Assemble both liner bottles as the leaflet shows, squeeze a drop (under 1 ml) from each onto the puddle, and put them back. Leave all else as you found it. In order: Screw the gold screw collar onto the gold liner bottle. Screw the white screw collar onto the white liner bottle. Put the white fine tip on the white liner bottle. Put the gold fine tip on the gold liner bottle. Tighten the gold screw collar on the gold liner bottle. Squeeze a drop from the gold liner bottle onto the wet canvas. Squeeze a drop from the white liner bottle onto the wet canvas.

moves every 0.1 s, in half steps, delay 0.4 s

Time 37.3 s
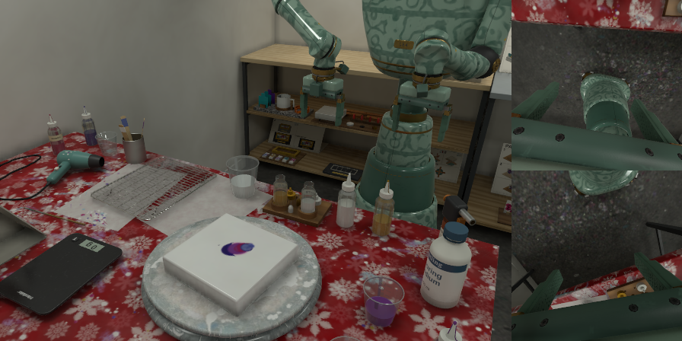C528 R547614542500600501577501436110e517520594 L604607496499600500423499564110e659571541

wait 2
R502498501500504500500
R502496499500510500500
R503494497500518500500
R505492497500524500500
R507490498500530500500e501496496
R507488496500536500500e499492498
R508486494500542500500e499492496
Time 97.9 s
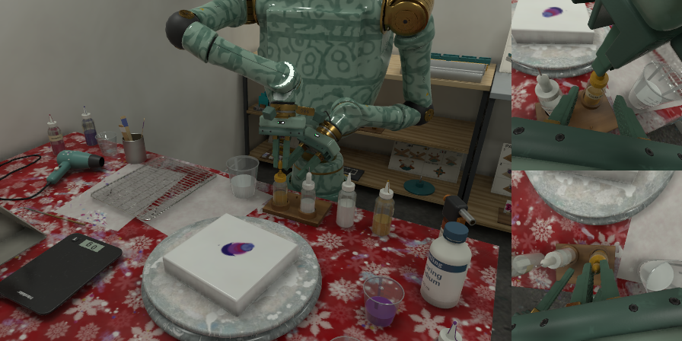C528 R513623483494596474403500523012e454542519 L521628486430557457448500585054e622608545

R500504500
R500502500
hold
hold
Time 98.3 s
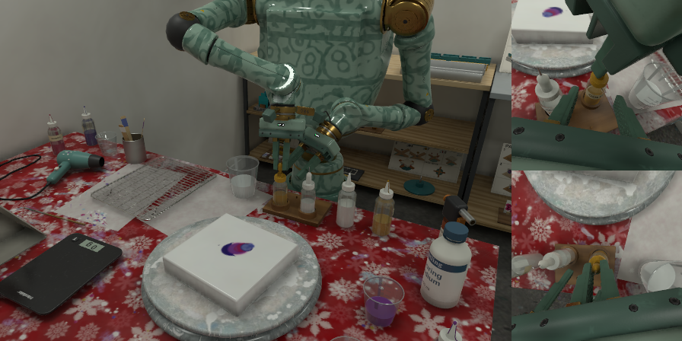C528 R513624483494596474403500523012e454543519 L521628486430557457448500585054e622608545

R500508500
R500514500
R499518502
R499522502
hold
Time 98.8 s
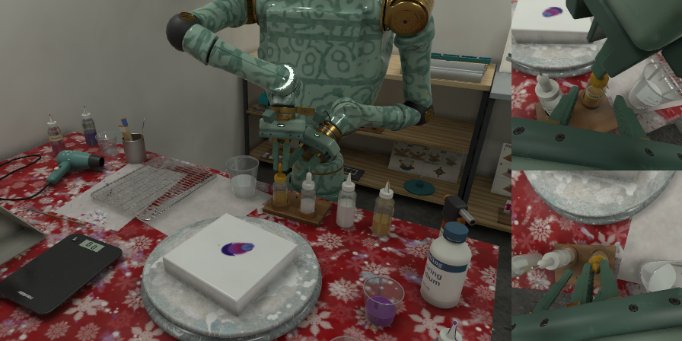C528 R513624483494596474403500523012e454543519 L521628486430557457448500585054e622608545

hold
R498506499
R498498499
R500492500
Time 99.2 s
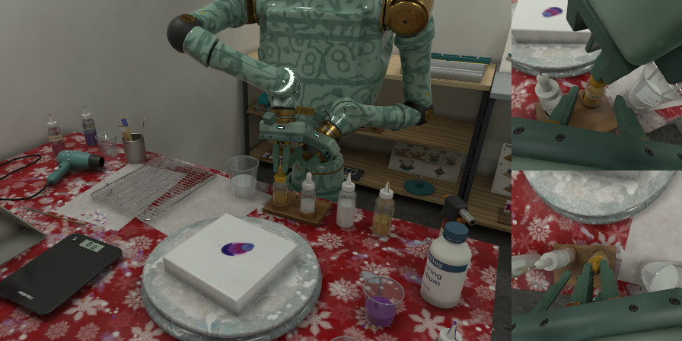C528 R513626483494596473403500523012e454544519 L521628487430557457448500585054e622608545

R500488500
R500490500
hold
hold
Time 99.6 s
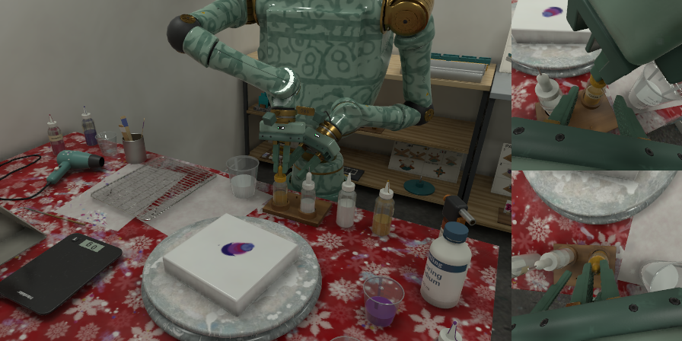C528 R513626483494596474403500523012e454544519 L521628486430557457448500585054e622608545

R500504500499500502508
R501510502499500502513
R501508502
R500500500
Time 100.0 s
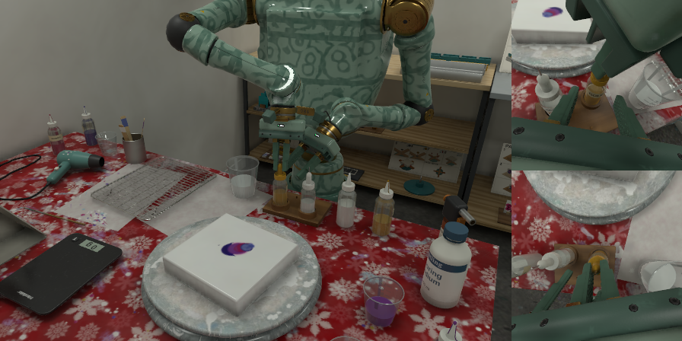C528 R513625483494596474403500523012e454543519 L521628486430557457448500585054e622608545

R500484500
R498466501 L498502499
R491442504501506498500 L487518493
R478424507502514494500 L477534486
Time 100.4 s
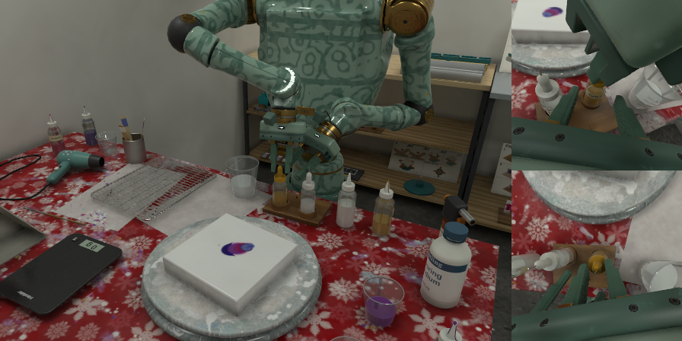C528 R513626483493596474403499523025e455544519 L521628486430557457448500585054e622608545

R452418510504526491500 L468546481500502500500
R425426518509540488517 L464548478500502500497
R401448524514554485500 L470540482
R386470526515564483540 L480526489
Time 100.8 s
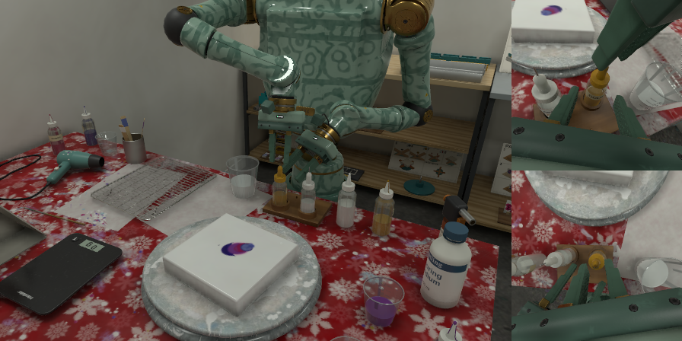C528 R511614484494596474404501528025e450537521 L518632485430557457448500585054e620609544

R379488526516568486537 L491514496500500500497
R381498529518568488530e440502577
R388500526517564490500 L500500500500500500497
R398500525514558493500
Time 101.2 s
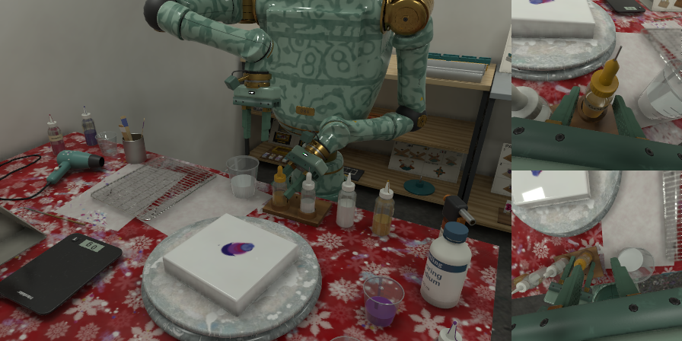C528 R492603488496599484421507561070e434532535 L512641481430557458448500586051e614611539

R423500519511546497500 L499498502500500500497
R449500513509530498500
R476500506504514499500 L502500501500500500497
hold
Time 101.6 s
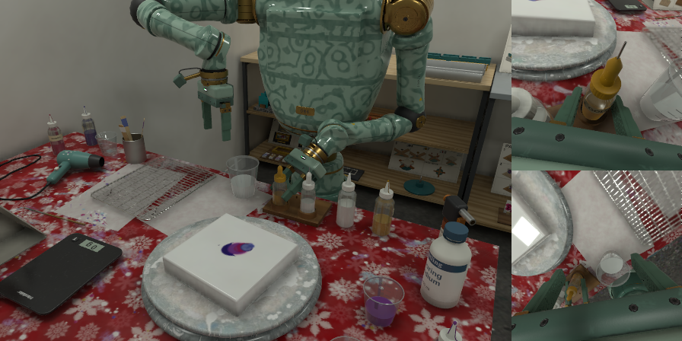C528 R468602493500600496458503591100e423533550 L512641480430557458448500586045e614611539

L500500500500500500497
L500498500
hold
hold
